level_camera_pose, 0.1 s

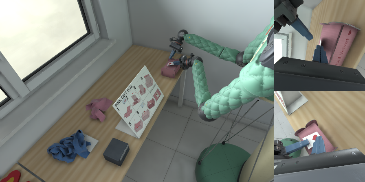R 203 920 1307, -52 77 -38, -57 2 82, 0. L 231 946 1258, -72 39 57, 34 92 -20, 0. Base. Camera 1802, -7 70 71, 100 10 0
R551730577448577462443502582000 L558736564428539557534592480000 B500500500

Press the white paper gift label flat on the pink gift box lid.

R548736572449577462443503582000 L558739564428539557534592480000
